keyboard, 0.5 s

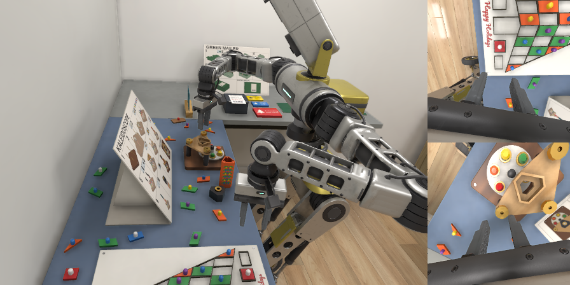R 7 559 1124, 0 100 0, -51 0 -86, 34. L 142 523 550, 0 100 -1, -99 0 12, 42. Base. Camera 675, 4 49 87, 100 -9 0

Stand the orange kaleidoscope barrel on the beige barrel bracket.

R> a23 r29 w78 q42 L> a19 r3 w127 e5 z3
